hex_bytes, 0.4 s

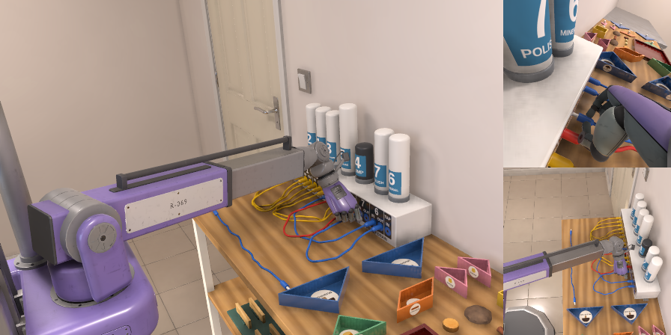R 224 737 1304, 20 93 30, 37 21 -90, 0, tips 17 37 105, 19 57 103, 7 32 70, -8 29 64, -17 31 56. Base. Camera 767, -4 38 92, 99 11 0

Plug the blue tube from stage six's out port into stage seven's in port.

8457FB80E7EA80D838FFF7C87068F07BB8D18DF800800800800800800800800800800800800
